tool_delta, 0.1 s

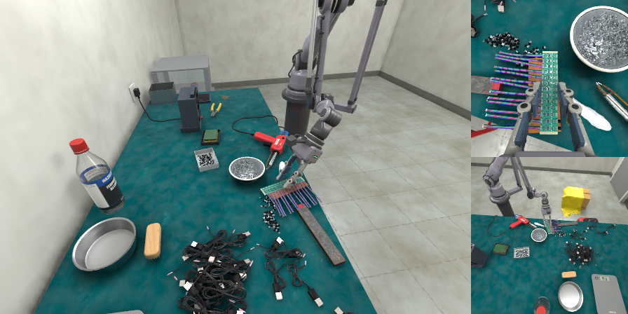R 143 501 525, -51 83 -22, -38 0 92, 29. Camera 1282, -3 61 80, 100 4 0

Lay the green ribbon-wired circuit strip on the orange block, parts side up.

R500500500500500500515
